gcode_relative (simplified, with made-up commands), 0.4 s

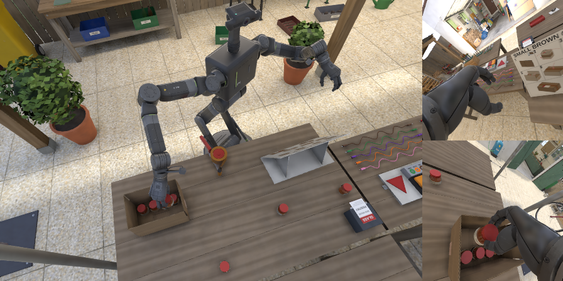R 214 -769 255, 0 0 -100, 50 -87 0, 38, tips 14 19 124, 24 72 125, 6 73 125, -10 43 56, -22 41 51. L 468 267 365, 24 -3 -97, -96 13 -25, 55, tips 15 -12 124, 24 -82 125, 7 -82 125, -10 -40 66, -22 -39 60. Base. Camera 634 -831 1281, -39 37 -84, 74 67 -5

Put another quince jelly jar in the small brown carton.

T1 G91 G1 X9.4 Y6.2 Z-69.1 A0.6 B0.0 C-0.3 S23.2
T2 G91 G1 X0.3 Y-0.2 Z-0.1 A0.0 B0.0 C0.0 S55.8
